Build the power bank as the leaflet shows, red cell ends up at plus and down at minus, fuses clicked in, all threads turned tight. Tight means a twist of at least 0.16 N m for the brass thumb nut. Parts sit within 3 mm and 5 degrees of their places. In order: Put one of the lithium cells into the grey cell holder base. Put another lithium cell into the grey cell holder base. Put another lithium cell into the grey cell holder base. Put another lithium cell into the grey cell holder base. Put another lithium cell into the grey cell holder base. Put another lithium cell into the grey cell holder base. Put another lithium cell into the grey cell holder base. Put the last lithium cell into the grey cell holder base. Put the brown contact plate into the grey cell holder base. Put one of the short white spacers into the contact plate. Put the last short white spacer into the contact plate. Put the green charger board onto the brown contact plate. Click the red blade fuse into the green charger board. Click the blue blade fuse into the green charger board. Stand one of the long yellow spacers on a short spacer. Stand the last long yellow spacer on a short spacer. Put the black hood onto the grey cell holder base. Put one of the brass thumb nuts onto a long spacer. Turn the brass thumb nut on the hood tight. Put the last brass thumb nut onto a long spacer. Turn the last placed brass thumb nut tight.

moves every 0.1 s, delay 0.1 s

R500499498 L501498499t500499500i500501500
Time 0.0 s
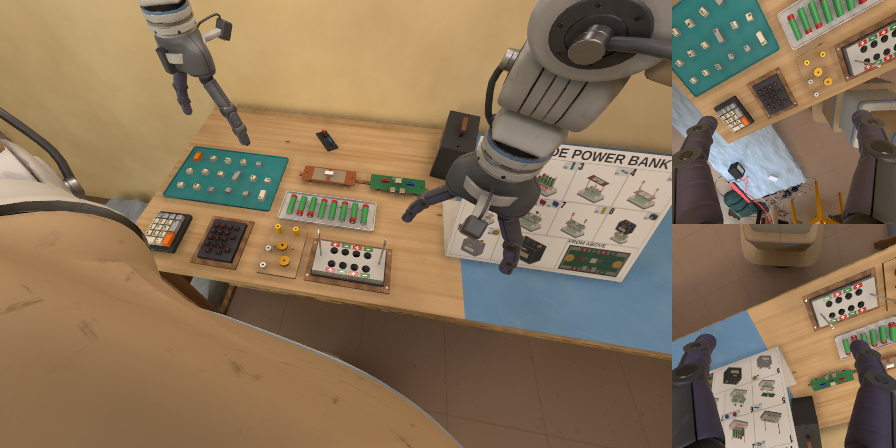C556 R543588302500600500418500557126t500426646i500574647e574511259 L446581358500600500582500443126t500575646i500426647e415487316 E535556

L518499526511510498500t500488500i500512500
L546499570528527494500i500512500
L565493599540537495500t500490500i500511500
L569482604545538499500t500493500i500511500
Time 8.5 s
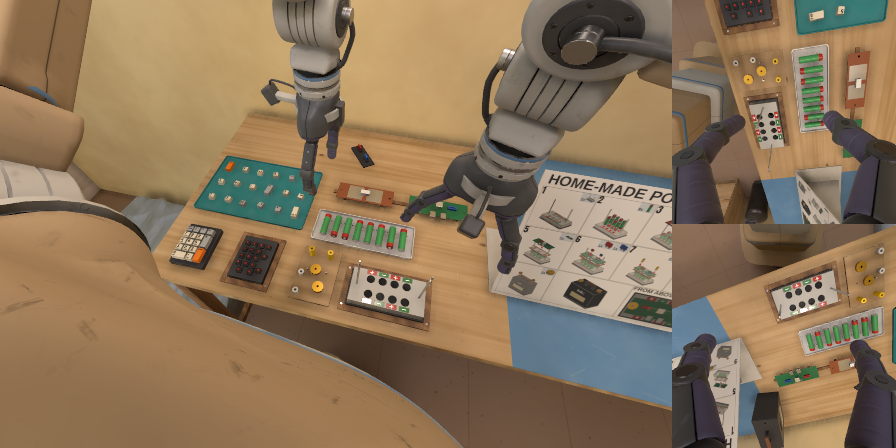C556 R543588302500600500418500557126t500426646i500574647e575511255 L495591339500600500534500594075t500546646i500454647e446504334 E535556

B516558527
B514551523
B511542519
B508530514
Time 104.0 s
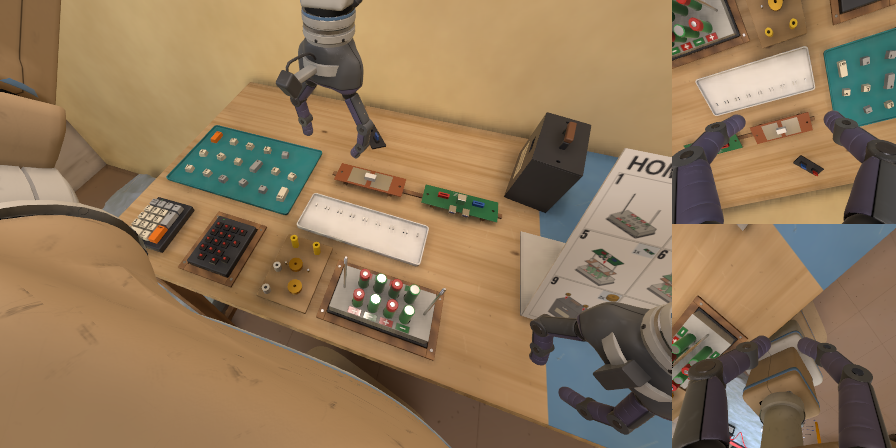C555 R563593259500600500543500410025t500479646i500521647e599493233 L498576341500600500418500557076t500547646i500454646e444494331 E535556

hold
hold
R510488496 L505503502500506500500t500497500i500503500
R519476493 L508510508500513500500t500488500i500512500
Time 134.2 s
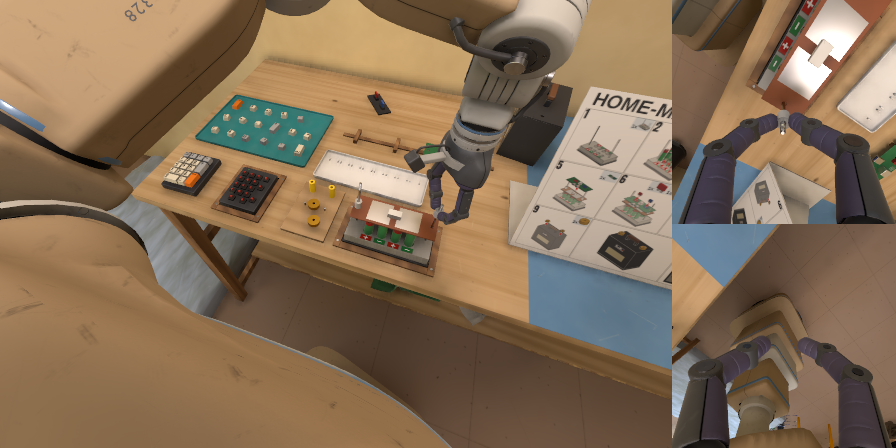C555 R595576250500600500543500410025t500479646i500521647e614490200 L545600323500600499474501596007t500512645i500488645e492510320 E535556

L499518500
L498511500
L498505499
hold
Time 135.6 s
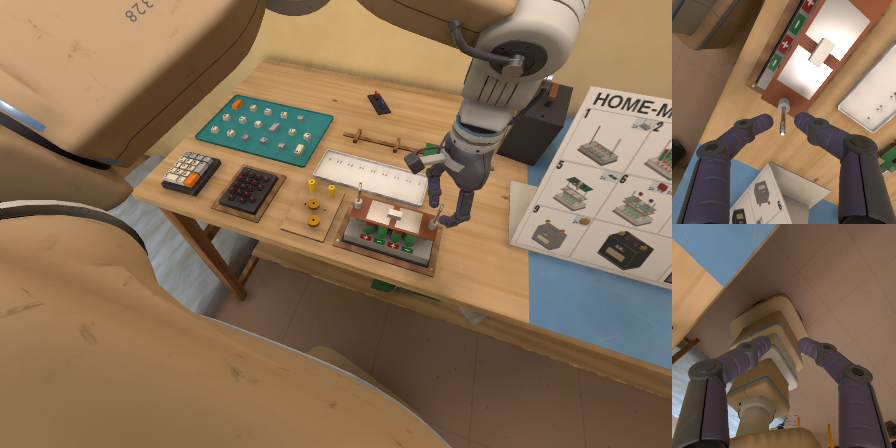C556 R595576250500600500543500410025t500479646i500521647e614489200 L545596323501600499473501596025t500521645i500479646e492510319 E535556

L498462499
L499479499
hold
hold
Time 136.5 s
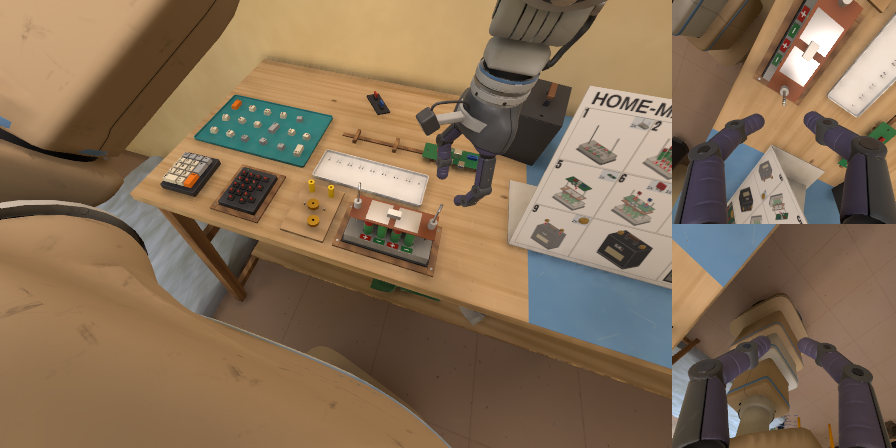C555 R595576250500600500543500410025t500479646i500521647e614489200 L545583323500600500474500596037t500527646i500473647e490501315 E535556

B510532447
B512537437
B514541429
B513540431
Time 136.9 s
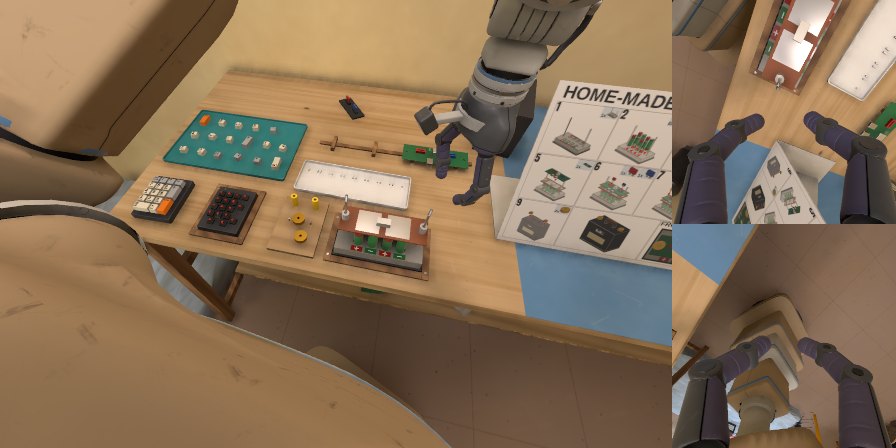C555 R595576250500600500543500410025t500479646i500521647e614489201 L545583324500600500474500596037t500527646i500473647e490501315 E535556

B512538435
B510533444
B508526456
B505515474
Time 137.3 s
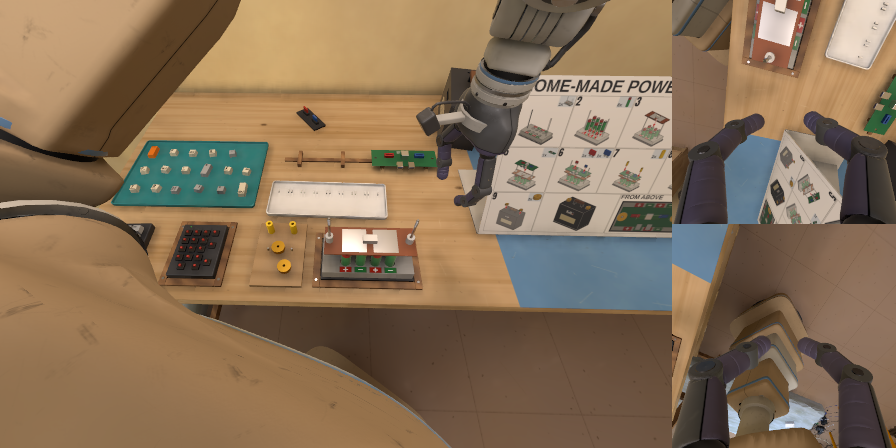C555 R596576250500600500543500410025t500479646i500521647e614490200 L545583323500600500474500596037t500527646i500473647e491501314 E535556

B502507488
B499508487
B498516474
B497527457
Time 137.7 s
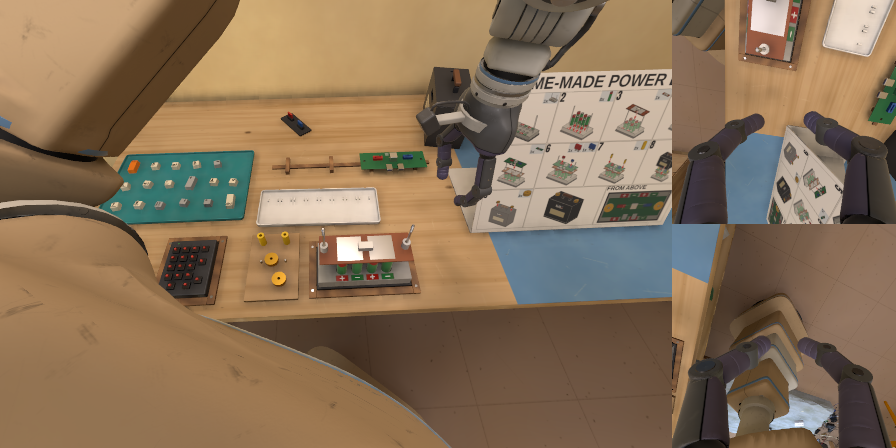C555 R595576249500600500543500410025t500479646i500521647e613489200 L545583323500600500473500596037t500527646i500473647e490501314 E535556

B497536444
B497542435
B497544432
B497543432
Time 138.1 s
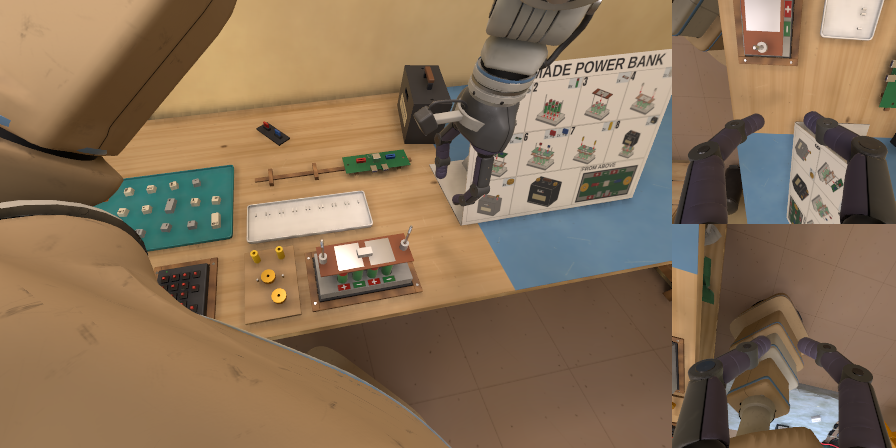C555 R595576250500600500543500410025t500479646i500521647e614489201 L545582324500600500473500596037t500527646i500473647e490501315 E535556

B497539437
B497533448
B497524463
B498514478
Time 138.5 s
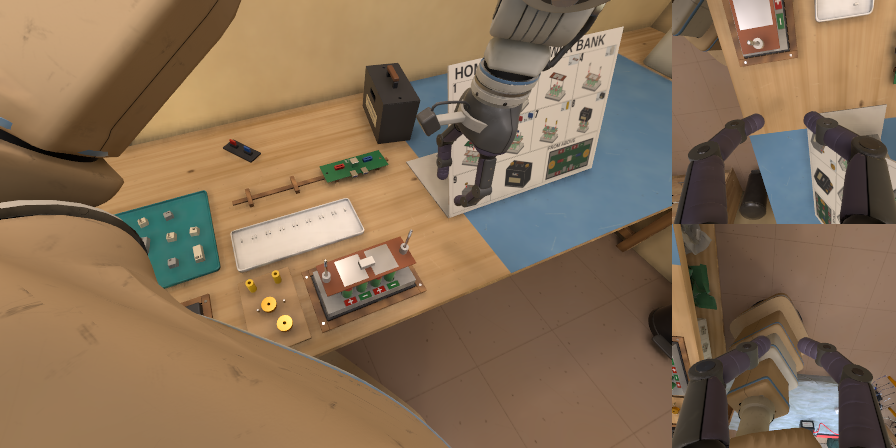C555 R596576250500600500543500410025t500479646i500521647e615490200 L545583323500600500474500596037t500527646i500473647e491501314 E535556

hold
hold
hold
hold
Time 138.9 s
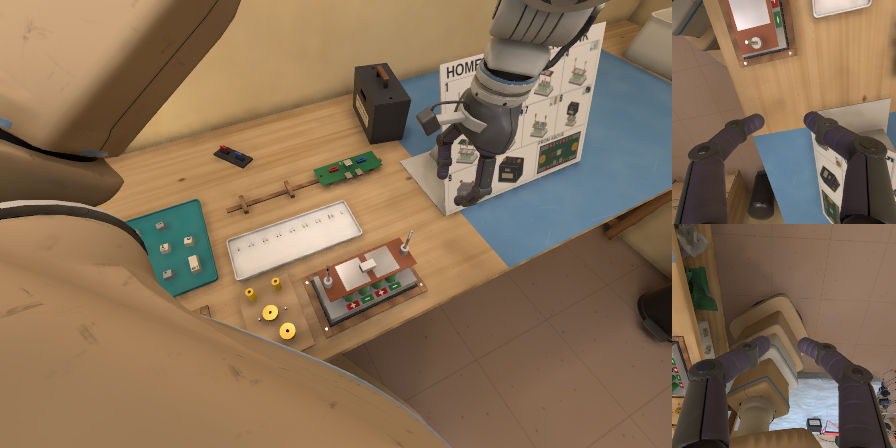C555 R596576250500600500543500410025t500479646i500521647e614489200 L545583323500600500474500596037t500527646i500473647e491501314 E535556

hold
L494501505
L490505512500499500500
L481510524500498500500
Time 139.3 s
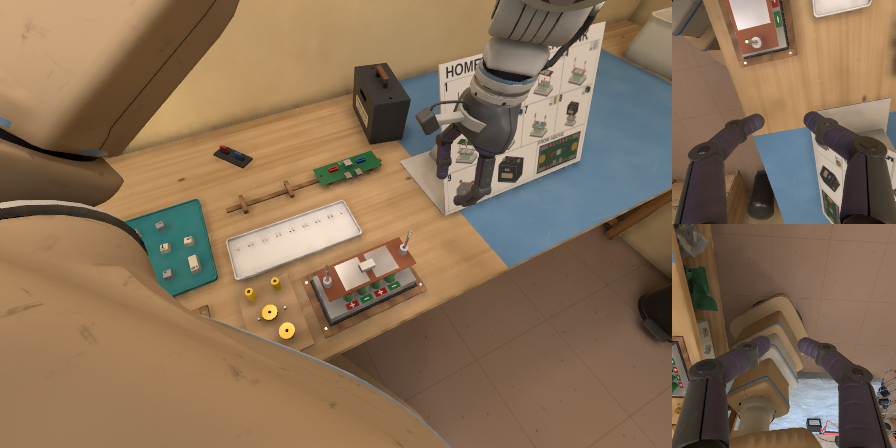C555 R595576250500600500543500410025t500479646i500521647e614489200 L545583324500600500474500596037t500527646i500473647e490501315 E535556

L474515534500497500500
L468519542500496500500
L466520546500496500500
L466521546500496500500
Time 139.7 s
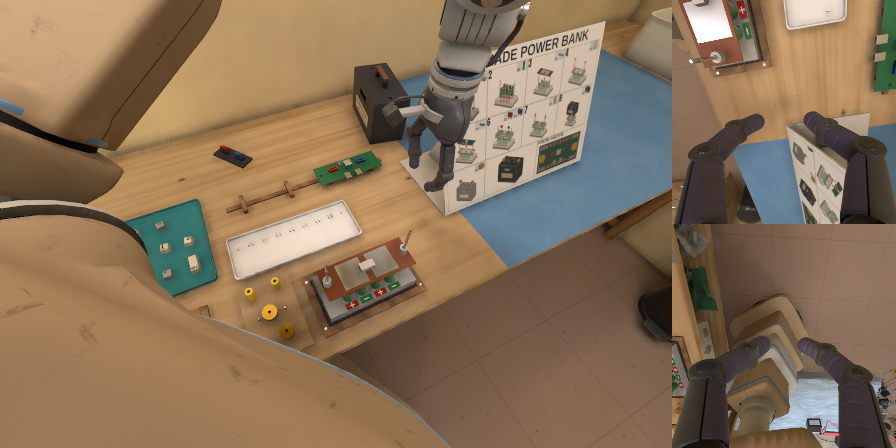C555 R595576250500600500543500410025t500479646i500521647e614489200 L535589337500600500469500595037t500527646i500473647e483504324 E535556

L465521547501496499500
L465521547501496499500
L465521548501496500500
L467521546501496500500e493527513
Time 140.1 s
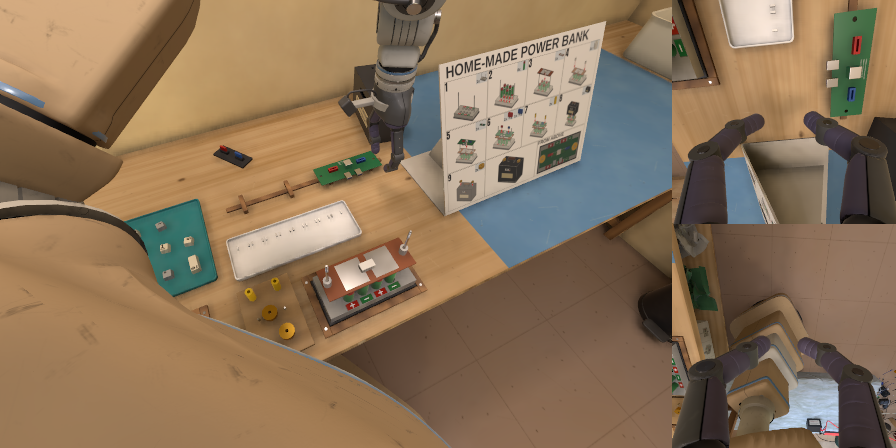C556 R595576250500600500543500410025t500479646i500521647e614489200 L521599357501600499464501593037t500527646i500473647e473511333 E535556

L470522542501496500500e495532512
L475527532501497500500e500532508
L483529521501498500500e505531503
L491524510e506527501
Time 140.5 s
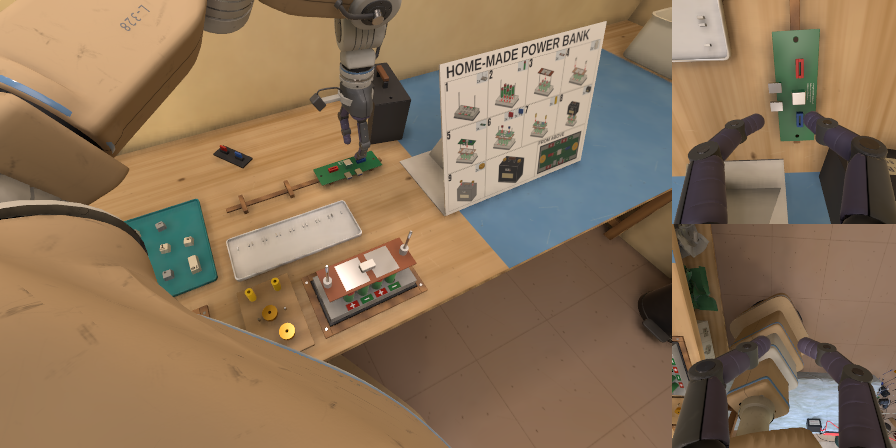C556 R595576249500600500543500410025t500479646i500521647e614489199 L509609375500600499459501591037t500527646i500473647e471522337 E535556

L496516503e506519500
L499507499e504510499
Le504503499
L499499498500500500500
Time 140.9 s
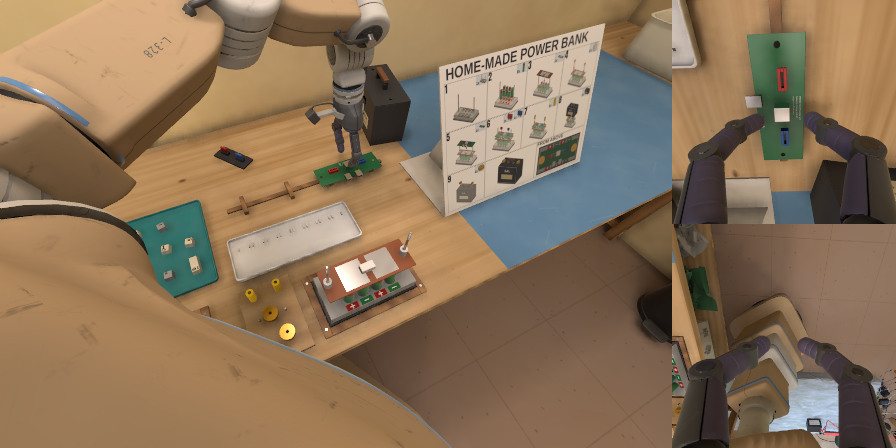C556 R595576249500600500543500410025t500479646i500521647e614490200 L507618378500600500458500591037t500527646i500473647e472530338 E535556

hold
hold
hold
L499498498
L500498497
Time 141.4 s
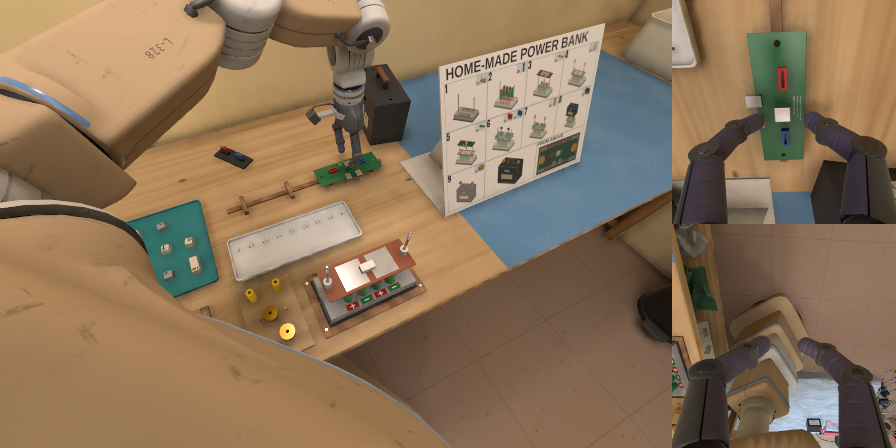C556 R595577249500600500543500410025t500479646i500521647e615490200 L507618378500600500458500591037t500527646i500473647e472531338 E535556

L500498497
hold
hold
L499501498t500495500i500505500
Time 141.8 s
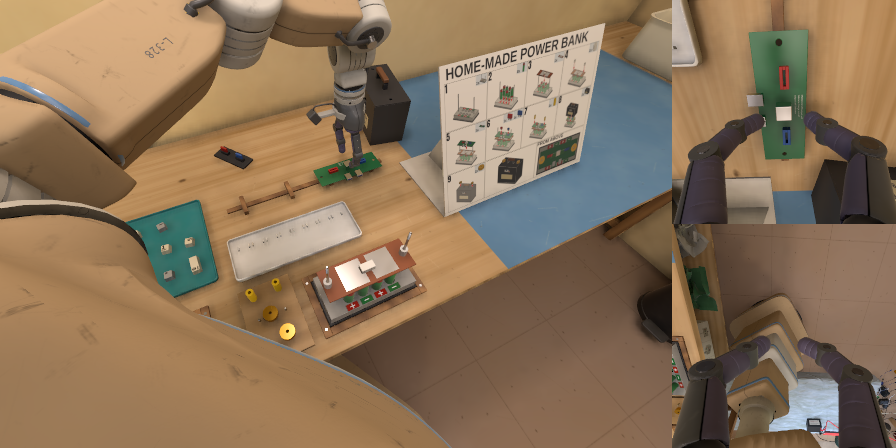C556 R595577250500600500543500410025t500479646i500521647e615490200 L507618378500600500458500591037t500527646i500473647e472530338 E535556

L500504498
L500508498t500495500i500505500
L499510498t500495500i500505500
L499509499t500495500i500505500
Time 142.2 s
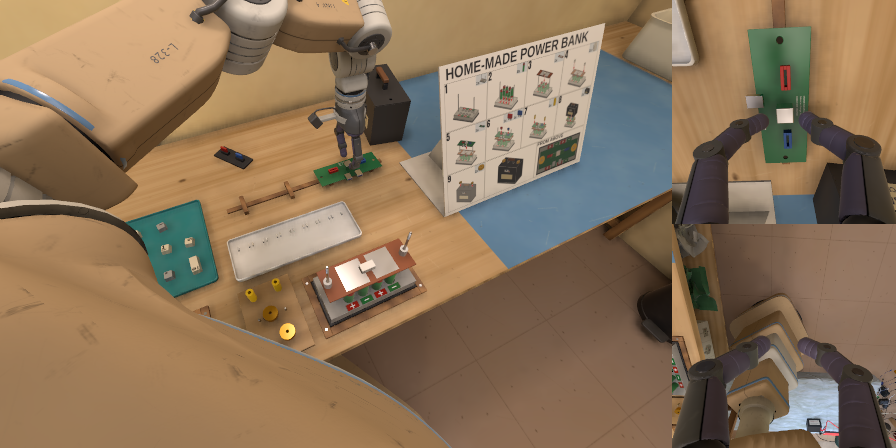C556 R595577250500600500543500410025t500479646i500521647e615490200 L507621378500600500458500591027t500522646i500478647e473532338 E535556

L499506499t500495500i500505500
Lt500495500i500505500
Lt500495500i500505500
L498499498t500499500i500502500
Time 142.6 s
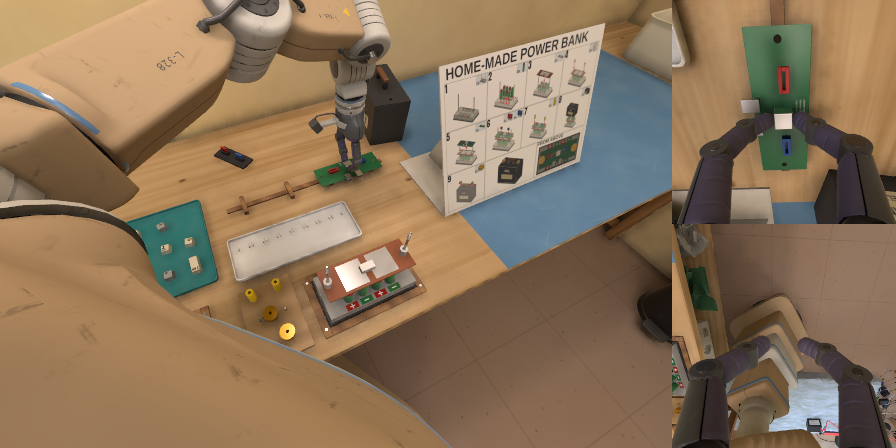C556 R595577249500600500543500410025t500479646i500521647e615490200 L508623378500600500458500591016t500516646i500483647e474534338 E535556

L498499498t500494497i500509496
Lt500488495i500518492
Lt500484492i500524488
Li500523489
Li500524489
L499493497t500485494
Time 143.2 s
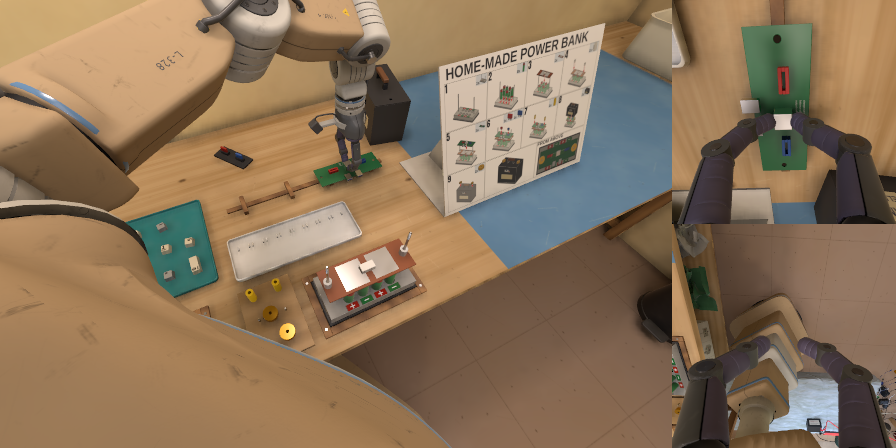C556 R595577250500600500543500410025t500479646i500521647e615490200 L507623378500600500458500591012t500514645i500485646e473534338 E535556

L499484495
L499471486
L500458471
L502447455e474459501
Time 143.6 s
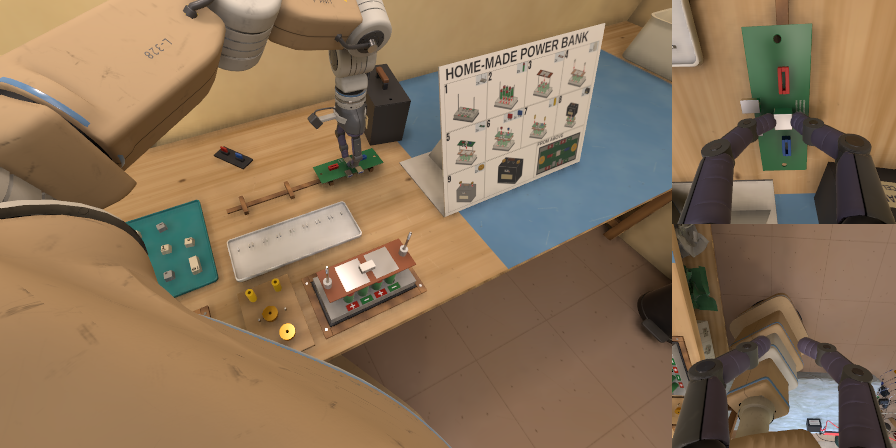C556 R595577249500600500543500410025t500479646i500521647e614490200 L508617376500600500458500591012t500514646i500485646e470529339 E535556

L504443441e478450493
L504446433e485449486
L503450430e491455483
L504460428e496461481
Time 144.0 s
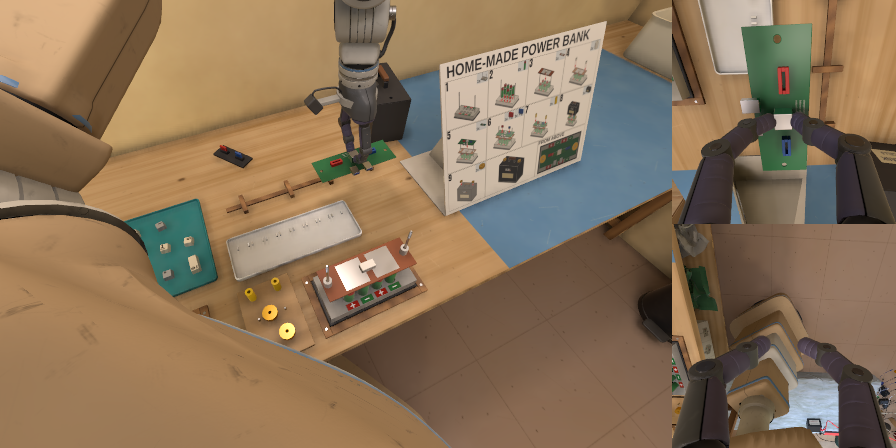C556 R595575249500600500543500410025t500479646i500521647e614489200 L510595354501600501458499591012t500514646i500485646e459509337 E535556

L504476429e504474484
L504489429e510485488
L504496430
L503500437
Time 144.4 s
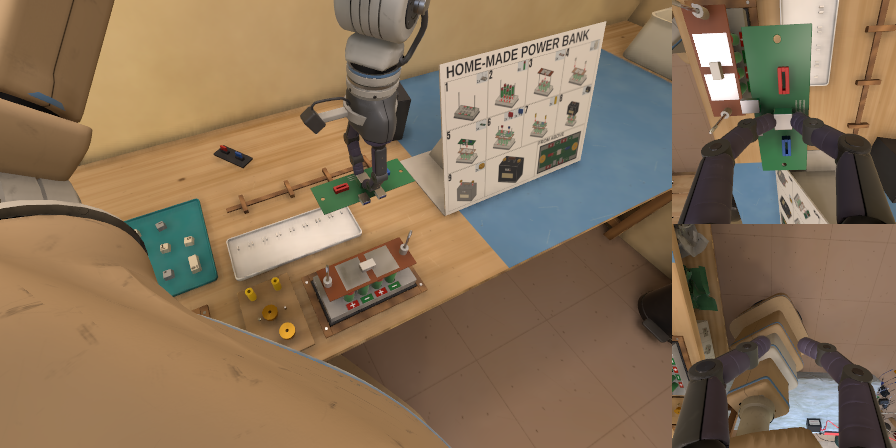C555 R596576250500600500543500410025t500479646i500521647e614489200 L512583325501600502458499591012t500514646i500485646e459496331 E535556

L503502447
L502505464
L500509480
L499509492
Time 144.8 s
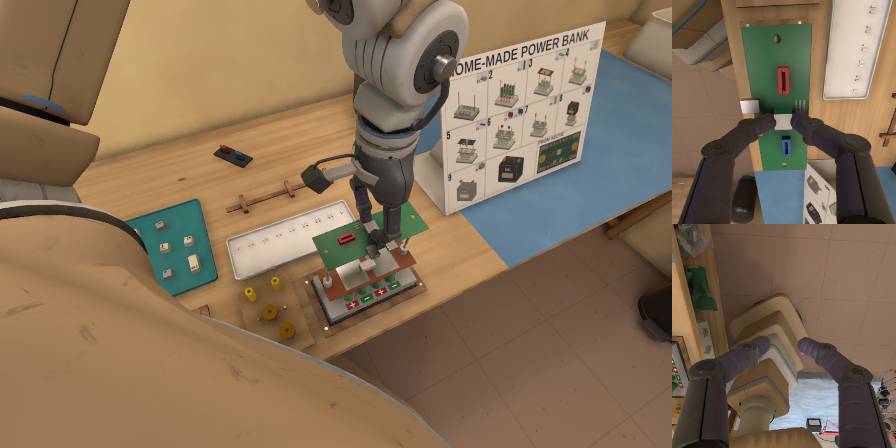C555 R596576250500600500543500410025t500479646i500521647e614489200 L513584304500600501458499591012t500514646i500485646e467495327 E535556

hold
L499500499
hold
hold
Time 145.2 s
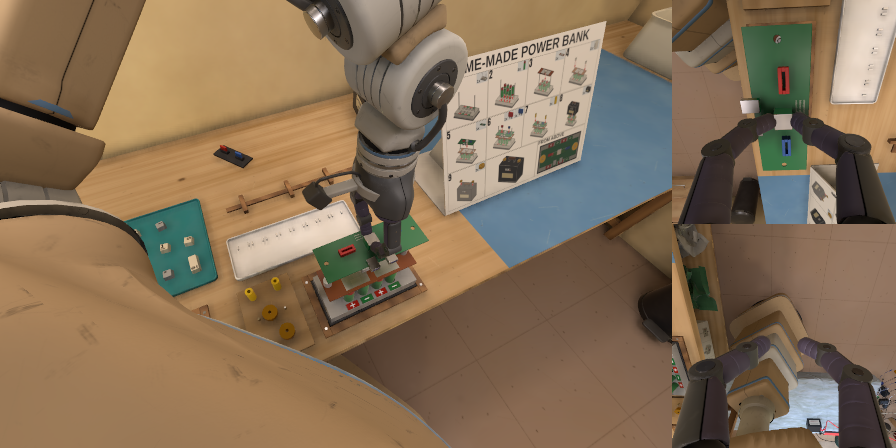C555 R596576250500600500543500410025t500479646i500521647e614489200 L513587302500600500458500591012t500514646i500485646e469497327 E535556

hold
hold
L498500501
hold
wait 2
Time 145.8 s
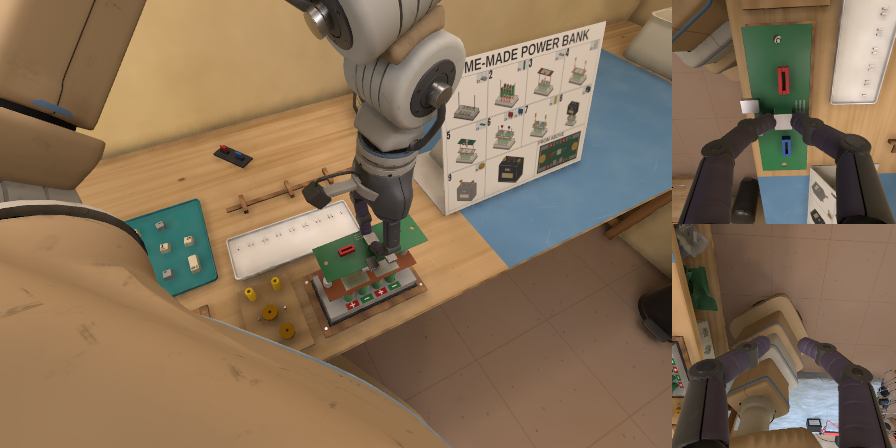C555 R596576250500600500543500410025t500479646i500521647e614489200 L513587303500600500458500591012t500514646i500485646e469497328 E535556

L499501500500500499500
L499504501501500499500
L499503500501500499500
hold
hold
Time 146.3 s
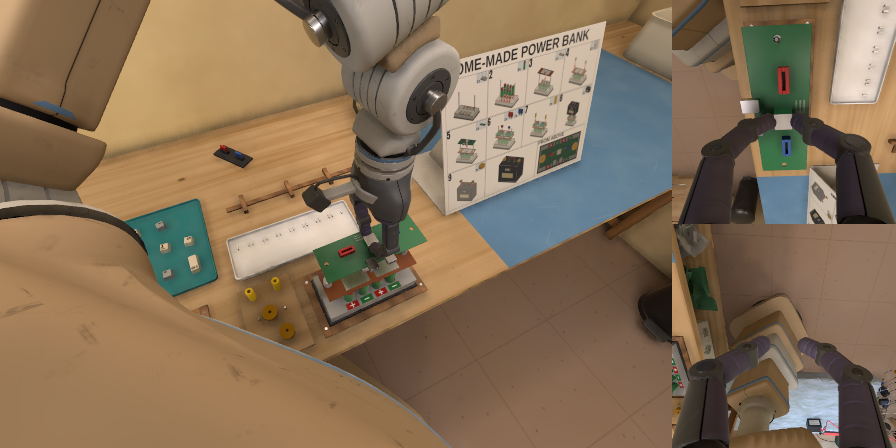C555 R596576250500600500543500410025t500479646i500521647e614489200 L513589303501600501458500591012t500514646i500485646e469498328 E535556

hold
L499501500
L499503500
L499504500
L498503499
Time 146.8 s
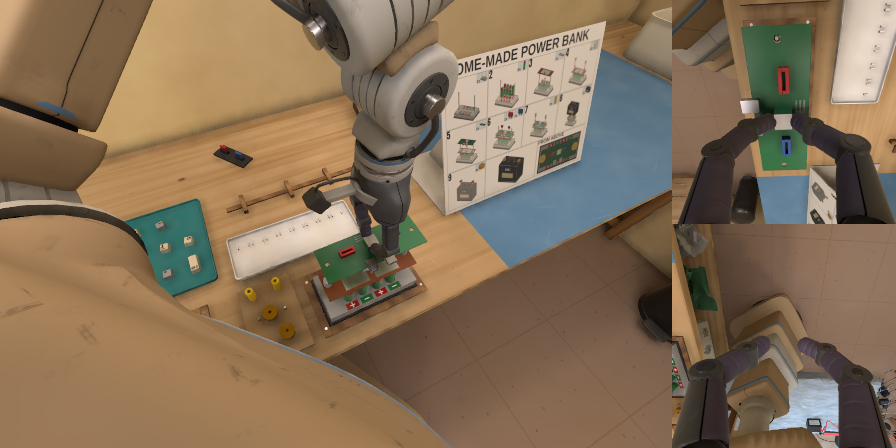C555 R596576250500600500543500410025t500479646i500521647e614489200 L513589303502600501458500591012t500514646i500485646e469498328 E535556

L498502499
hold
hold
hold
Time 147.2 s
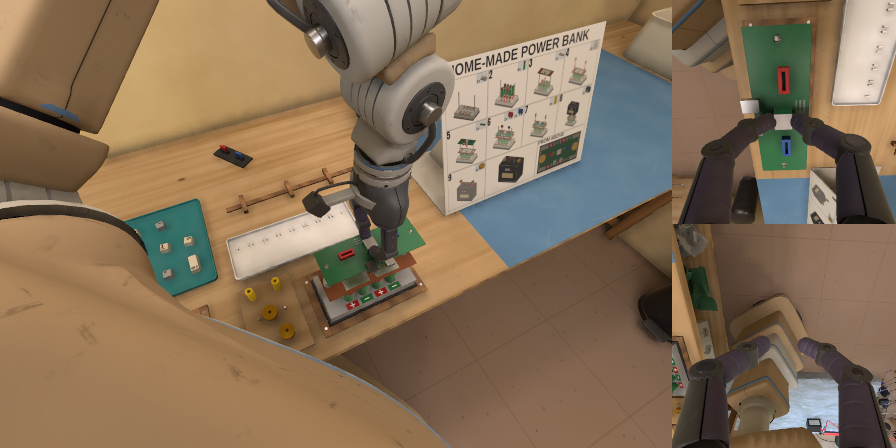C555 R596576250500600500543500410025t500479646i500521647e614489200 L513591303501600501458500591012t500514646i500485646e470499329 E535556

L499501500
L499505500
L499511499
L499516499
L499519499e507511504
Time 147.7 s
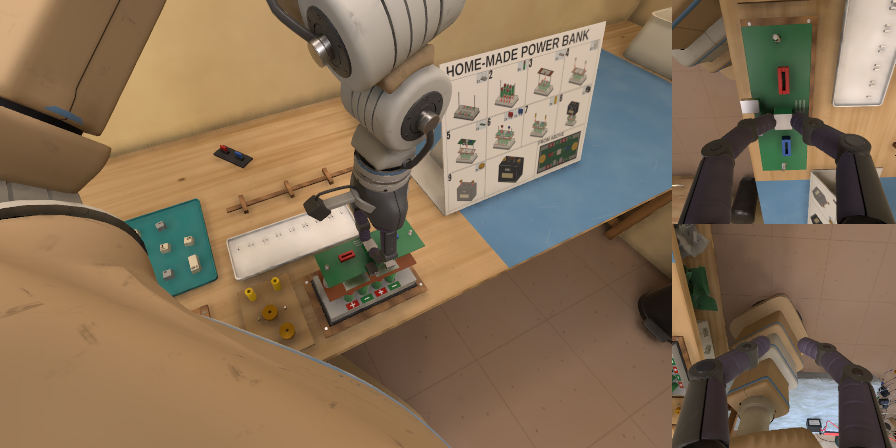C555 R596576250500600500543500410025t500479646i500521647e614489200 L513593303501600501458500591012t500514646i500485646e471501329 E535556

L499518500e507511503
L498514500e505509502
L498508499
L499503499
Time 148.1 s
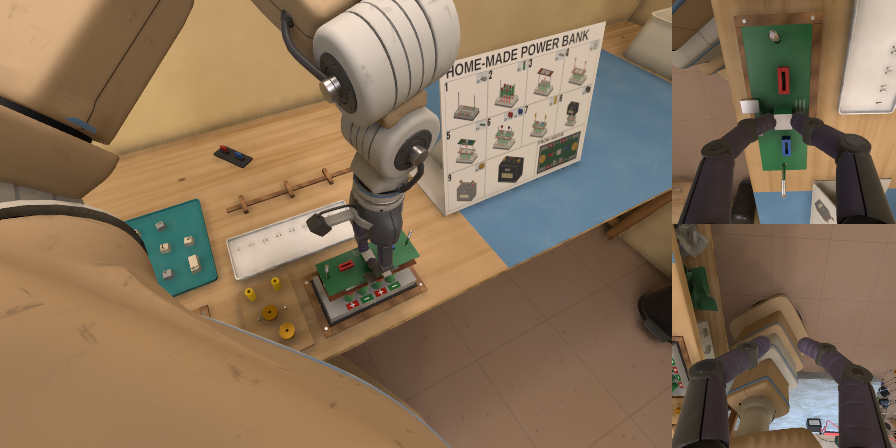C555 R595576250500600500543500410025t500479646i500521647e614489200 L513601303501600501458500591012t500514646i500485646e474506330 E535556

hold
hold
hold
L498498500t500492497i500512496
L498496500t500501500i500501500
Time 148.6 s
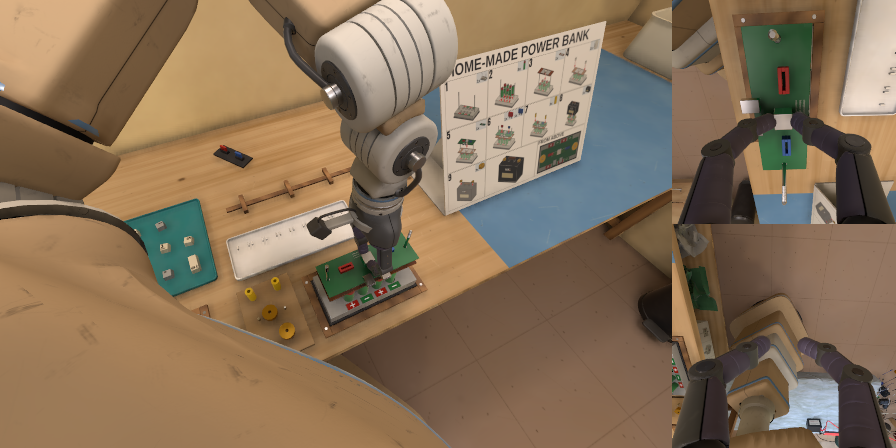C555 R595575250500600500543500410025t500479646i500521647e614489200 L513602303501600501458500591012t500514646i500485646e474506330 E535556

L499490500t500502500i500498500
L498484501500499500500t500504500i500496500
L495480506500496500500t500504500i500496500
L490479515500491500500t500504500i500497500
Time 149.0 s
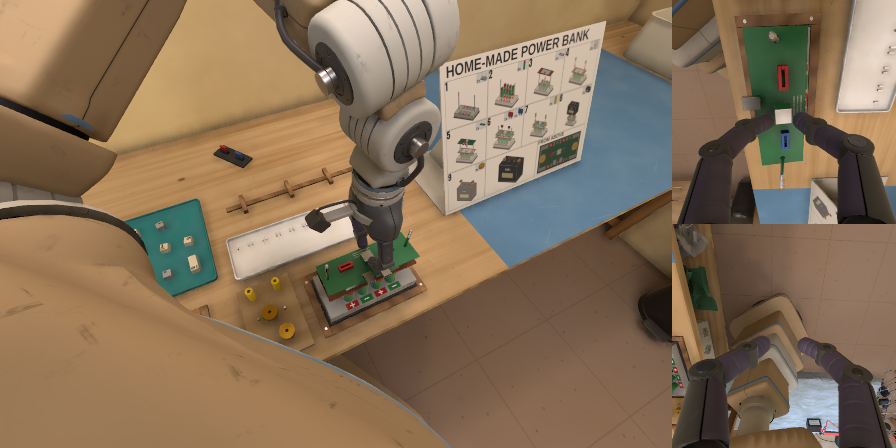C555 R595576250500600500543500410025t500479646i500521647e614489200 L513598304501600501457500590019t500518646i500482647e472504330 E535556

L482486529499484500500
L475495540499477500500
L469499548499472500500t500501500i500499500
L466499552500469500500e455506511
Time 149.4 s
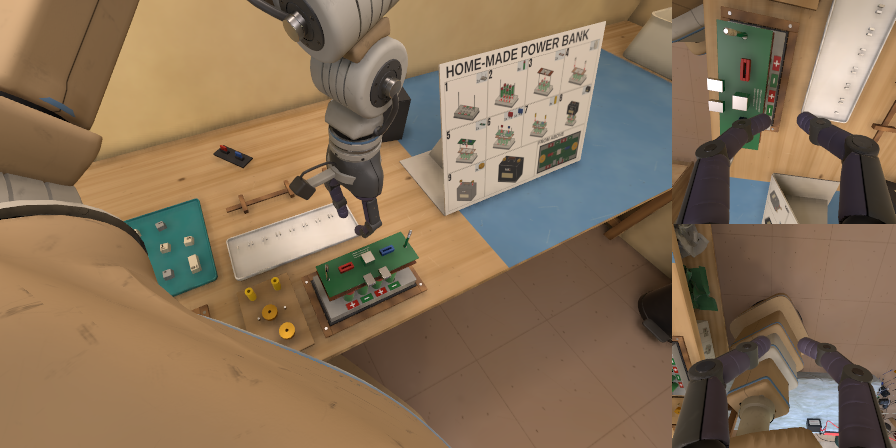C555 R596576250500600500543500410025t500479646i500521647e614489200 L505593317502600500435501576024t500521646i500480647e460502334 E535556

L463499552500468500500
L463499550501469501500
L461499549500468501500
L460499548500468501500
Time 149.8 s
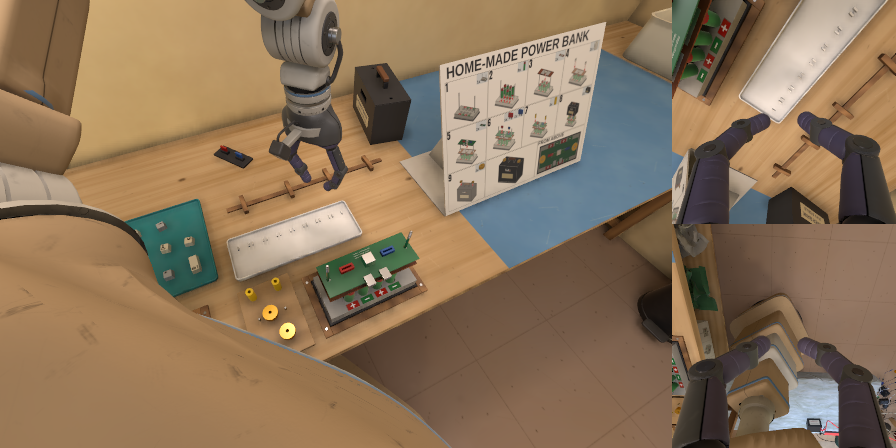C556 R596576250500600500543500410025t500479646i500521647e615490200 L490594339501600500408501539026t500521646i500479647e440506338 E535556

L459499546501469501500e471508498
L457499546501468501500e474507497
L457498543501469501500e479507497
L456498542501469501500e483507498
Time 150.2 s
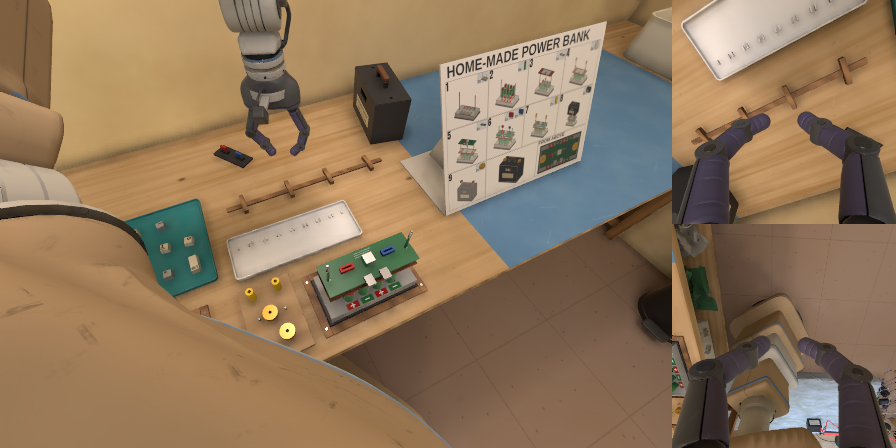C556 R596575250500600500543500410025t500479646i500521647e615490200 L473594358501600499400501494026t500521646i500479647e426510337 E535556

L455499541501469501500e487506498
L453500541501468501500
L451507540501468501500
L451515537501469501500
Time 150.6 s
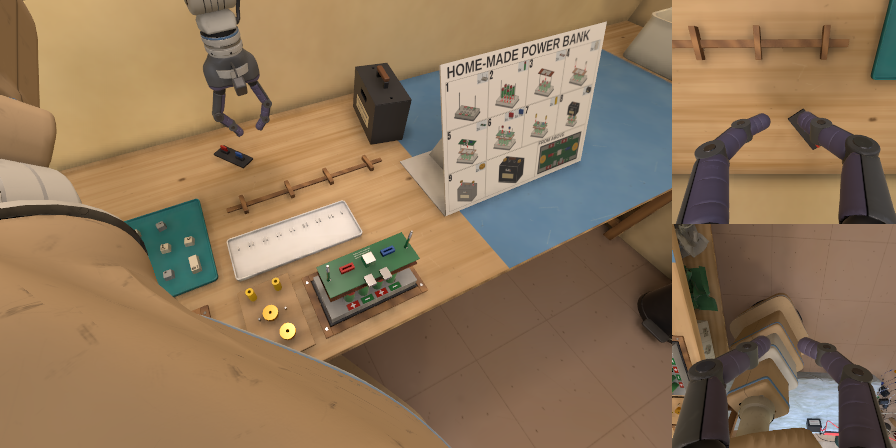C556 R596576250500600500543500410025t500479646i500521647e615490200 L453595376501600499414500450026t500521646i500479647e419514336 E535556

L452527535501470501500
L455535531502472501500
L463538525502478502500
L474534517502485502500
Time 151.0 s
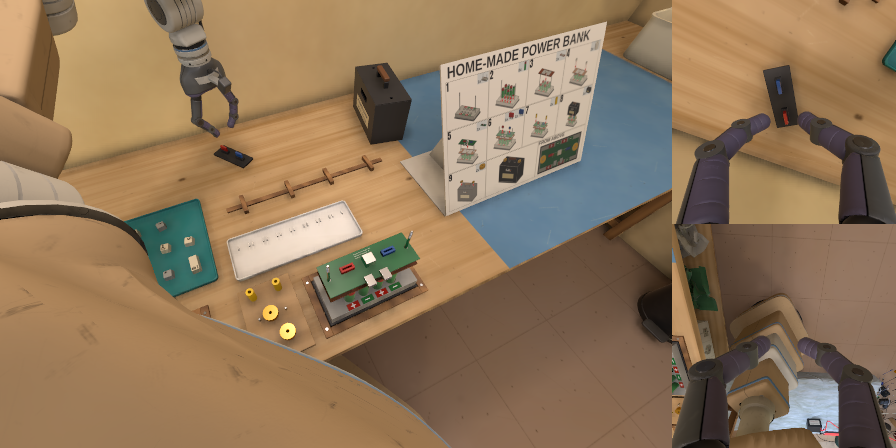C556 R596576250500600500543500410025t500479646i500521647e615489200 L433608389501600499442500419026t500521646i500479647e421522339 E535556

L487526509501492501500
L496516503501497500500
L501506500
hold
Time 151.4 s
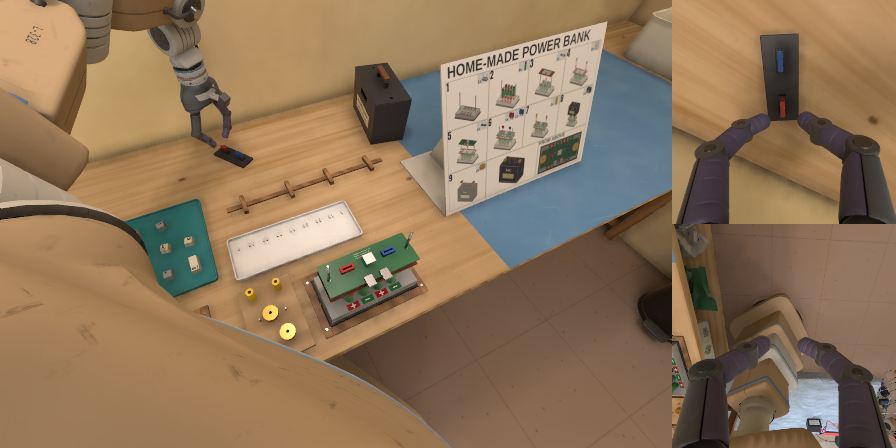C556 R596576249500600500543500410025t500479646i500521647e615489199 L427618393500600499451499413026t500521646i500479647e425531341 E535556

hold
hold
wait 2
L502497497
hold
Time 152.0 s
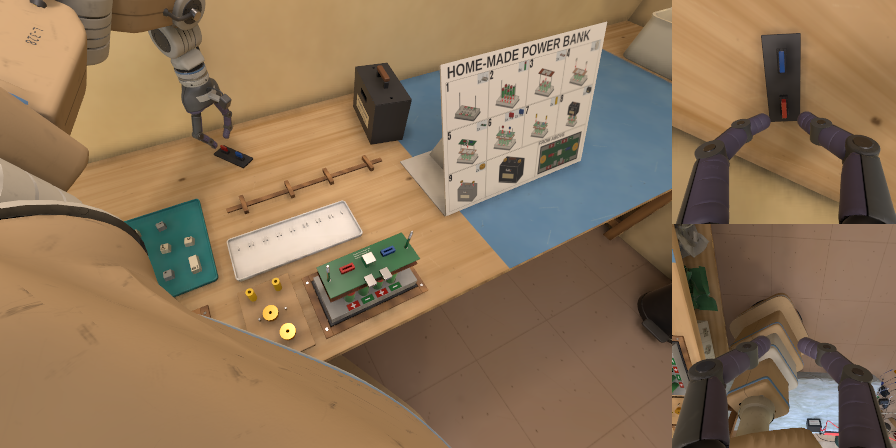C556 R596576250500600500543500410025t500479646i500521647e615489200 L428618393500600500451500413026t500521646i500479647e425531341 E535556

hold
hold
L501501497t500495500i500505500
L501503497
L500507497t500495500i500505500
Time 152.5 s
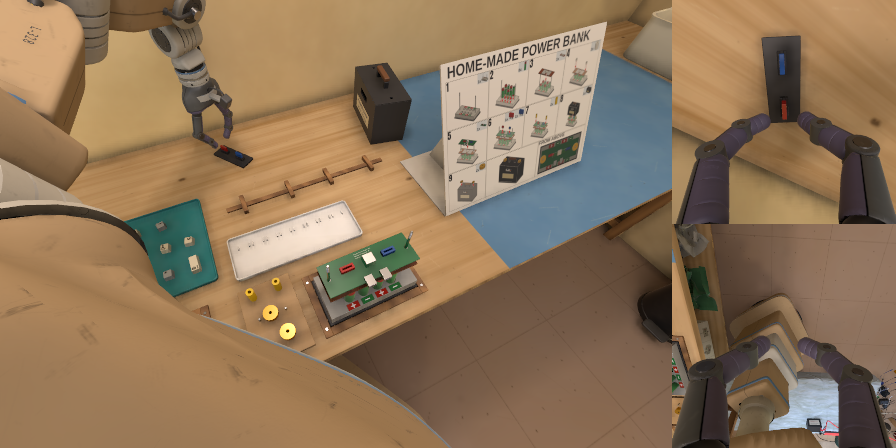C556 R596576250500600500543500410025t500479646i500521647e615489200 L428618393500600500451500413024t500520646i500480647e424531341 E535556

L500509498t500495500i500506500
L500508498t500495500i500505500
L501505498t500495500i500506500e504509501
Lt500495500i500506500
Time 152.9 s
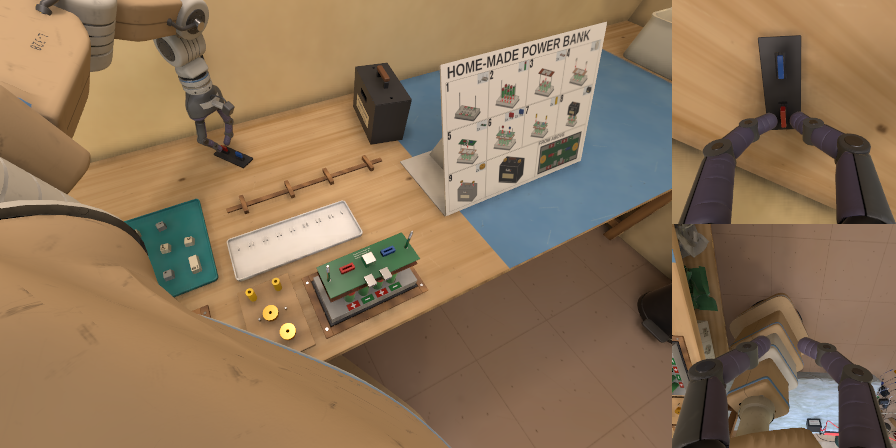C556 R596576250500600500543500410025t500479646i500521647e615489200 L428622393500600500451500413010t500513646i500487647e424533341 E535556

Lt500495500i500506500
L500498498t500495500i500506500
Lt500491495i500515492
Lt500482489i500529482
